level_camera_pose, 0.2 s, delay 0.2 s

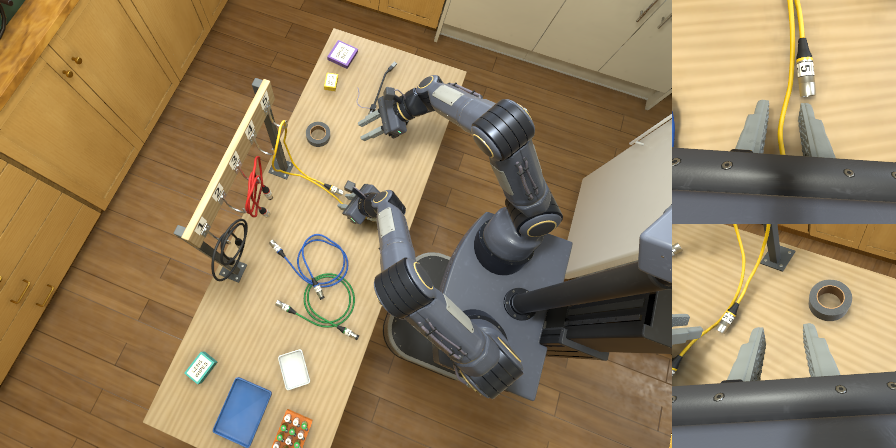R 76 1064 592, -76 64 -12, -15 0 99, 36. L 22 1175 411, -48 81 35, 58 0 81, 28. Base. Camera 1222, -1 96 28, 100 1 0
R519766398424564488485500599036 L506794353452581535558500581028 B500500500

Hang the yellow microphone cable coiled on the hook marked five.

L504801353452581535558499581028
